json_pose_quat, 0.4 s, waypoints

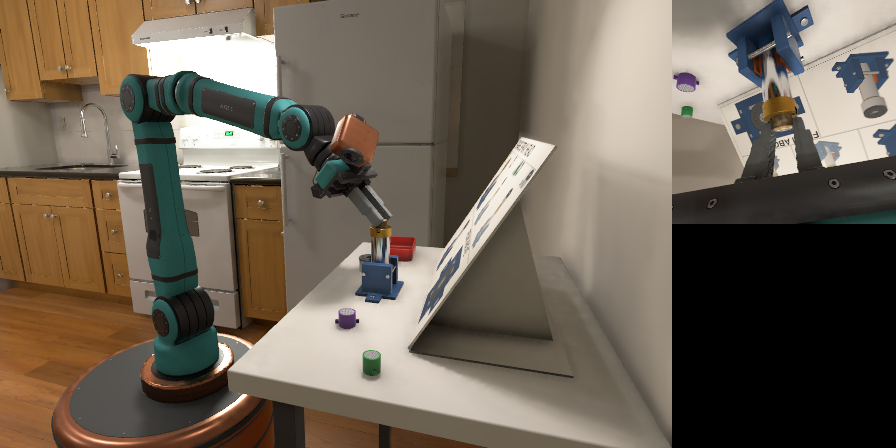R 602 -362 136, 60 -40 -69, 55 83 0, 20. Camera 566 -1076 285, -6 97 -22, 100 5 -2
{"arm": {"position": [0.602, -0.362, 0.136], "rotation": [0.376, 0.266, 0.880, -0.114], "gripper": 0.020}}

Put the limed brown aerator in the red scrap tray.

{"arm": {"position": [0.602, -0.361, 0.157], "gripper": 0.000}}
